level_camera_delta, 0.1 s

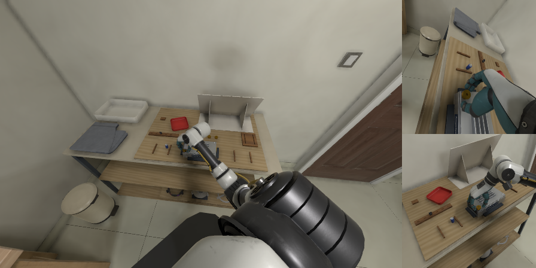R -95 637 493, 0 100 -1, -85 0 53, 32, tips 15 23 124, 24 70 126, 7 71 126, -10 41 62, -21 39 57. Base. Head -39 45. Camera 719, 0 72 70, 100 0 0

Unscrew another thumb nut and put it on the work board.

R498500500500557500500t500500500i500500500m500500500r500500502l500500503
